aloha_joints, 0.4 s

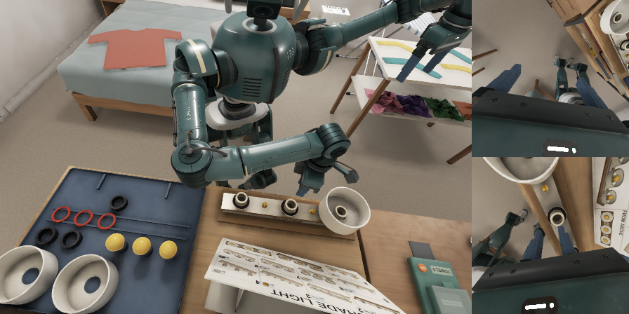R joints 88 23 -81 99 -92 99 31, 438 -49 168, 1 -1 -100, 71 -70 2, 30. L joints 149 63 -112 102 -57 115 -139, 351 332 401, 0 0 -100, 0 -100 0, 110. Torso joints 435. Base. Camera 609 -397 736, -50 31 -81, 45 89 7
[2.596, 1.093, -1.948, 1.773, -0.999, 2.008, -2.419, 1.00, 1.534, 0.393, -1.412, 1.721, -1.598, 1.728, 0.532, 0.27, 0.435, 0.000, 0.000, 0.000]

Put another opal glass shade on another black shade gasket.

[2.596, 1.092, -1.948, 1.774, -0.999, 2.009, -2.418, 1.00, 1.504, 0.724, -1.375, 1.978, -1.564, 1.739, 0.582, 0.27, 0.435, 0.000, 0.000, 0.000]
